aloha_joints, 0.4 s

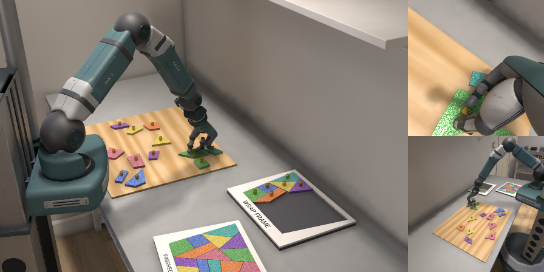R joints -43 47 102 10 29, 442 394 23, -36 7 -93, 90 30 -32, 13, tips 18 14 125, 20 43 117, 5 40 64. Torso joints 628. Base. Camera 302 -1335 985, 8 88 -46, 99 -11 -4
[-0.746, 0.816, 1.787, 0.181, 0.510, 0.13, 0.018, 0.014, 0.125, 0.020, 0.043, 0.117, 0.005, 0.040, 0.064, 0.628, 0.000, 0.000, 0.000]

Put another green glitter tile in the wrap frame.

[-0.745, 0.817, 1.787, 0.180, 0.508, 0.03, 0.019, 0.022, 0.125, 0.020, 0.041, 0.116, 0.005, 0.040, 0.064, 0.628, 0.000, 0.000, 0.000]
